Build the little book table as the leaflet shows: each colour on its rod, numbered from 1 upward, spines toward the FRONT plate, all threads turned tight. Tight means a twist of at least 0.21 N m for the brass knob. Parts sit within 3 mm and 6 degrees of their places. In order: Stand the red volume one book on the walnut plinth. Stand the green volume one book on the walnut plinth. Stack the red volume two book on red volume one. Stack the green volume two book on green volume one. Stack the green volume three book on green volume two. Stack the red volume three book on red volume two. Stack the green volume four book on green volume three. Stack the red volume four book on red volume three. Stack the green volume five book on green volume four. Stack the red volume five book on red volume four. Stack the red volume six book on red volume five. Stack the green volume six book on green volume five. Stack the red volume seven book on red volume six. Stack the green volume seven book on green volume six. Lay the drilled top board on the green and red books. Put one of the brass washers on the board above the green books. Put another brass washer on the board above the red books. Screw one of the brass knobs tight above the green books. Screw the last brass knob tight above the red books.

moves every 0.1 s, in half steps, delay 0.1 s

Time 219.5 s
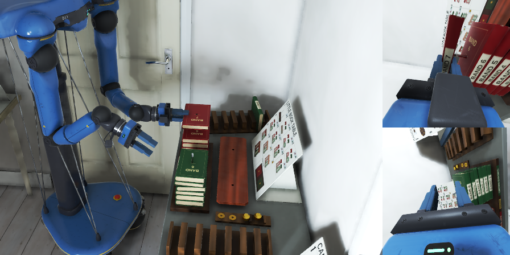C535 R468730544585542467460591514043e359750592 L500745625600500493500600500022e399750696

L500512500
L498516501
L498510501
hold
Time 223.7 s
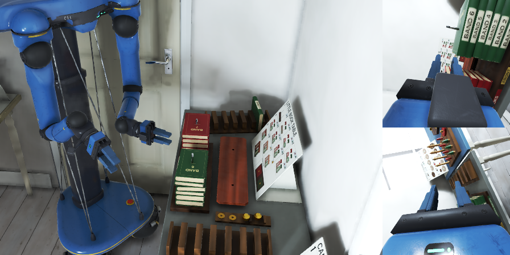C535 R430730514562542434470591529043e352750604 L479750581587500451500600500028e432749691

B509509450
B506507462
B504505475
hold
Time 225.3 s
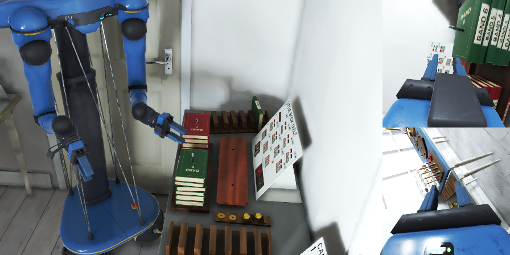C535 R409750525551554433467584543043e338746627 L502744589583527451472596506040e432747692

R477546534507500505500 L587490566509490527500
R486528521504500504500 L585492567510490529500
R494514510 L584494570508490530500
L583496573507490528500
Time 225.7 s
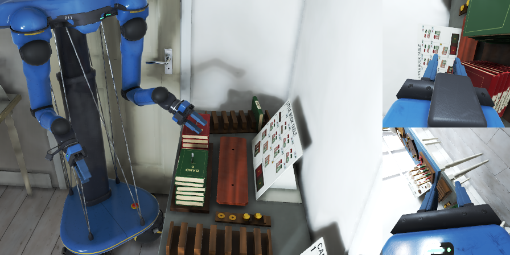C535 R406757530550558435465582546043e334743633 L523742605577550460449586509040e428749682

L580500574509488527500
L579502577510488529500
L577504578508490530500
L576506581508490530500
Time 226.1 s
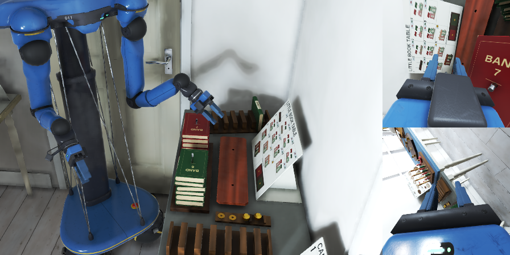C535 R406757530550558436465581546043e334743633 L538743620568565468434574510040e440750669

L572510582510488529500
L570512581510488529500
R500500500 L569514584510490529500
L565514586509490527500
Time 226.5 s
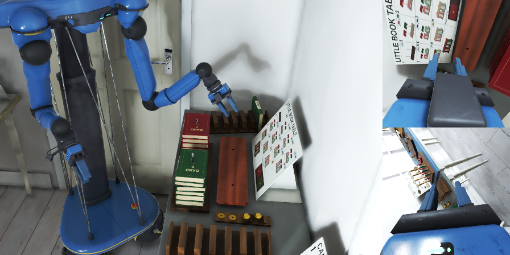C535 R406757530550558436465581546043e334743633 L556746641552583479417555508040e461747665

L563516587509488527500
L561520586509490527500
L559522587509490527500
L557522588509490527500
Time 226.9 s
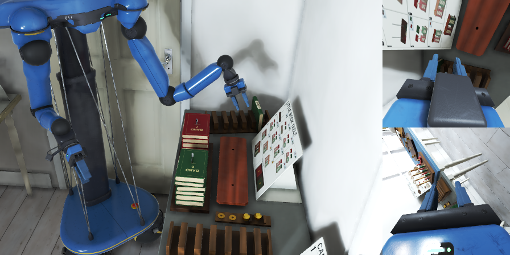C535 R406757530550558436465581546043e334743633 L568750658537592486408538505040e480740668

L555524589508490525500
L552526590508490525500
L550528591508490525500
L549530589508490525500
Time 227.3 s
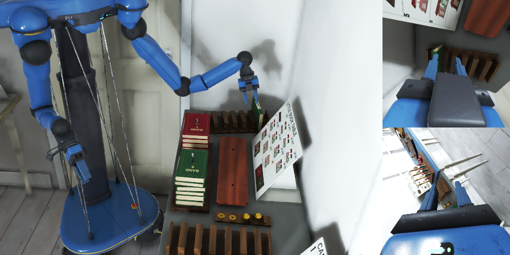C535 R406757530550558436465581546043e334743633 L580756678518598494402518500040e496730675

L547530586509492522500
L544528579508492521500
L530522561505494515500
L520514539504496509500
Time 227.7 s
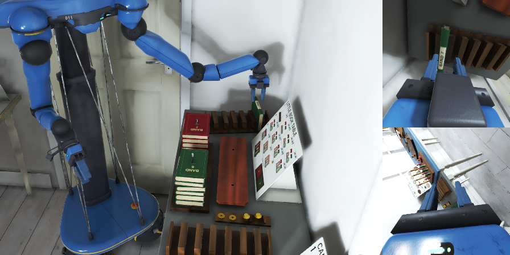C535 R406757530550558436464581546043e334743633 L590763696501600499400501494040e510714682

L511506517
L504500504
hold
L500500500500500500500
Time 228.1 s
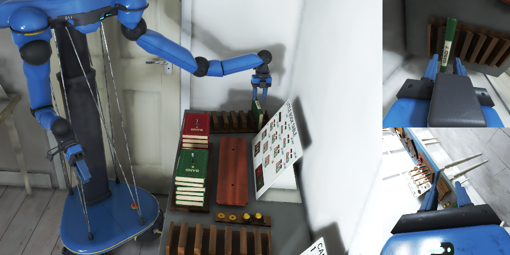C535 R406757530550558436464581546043e334743633 L591763697500600500400500494040e512711683

hold
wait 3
L499498498
R497498499 L498498496
hold
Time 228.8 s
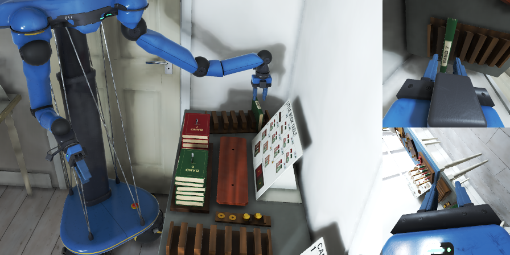C535 R406757530550558436464581546043e334743633 L591763697500600500400500494040e512711683

hold
L500500500
hold
L499508503
R500500500 L501522506
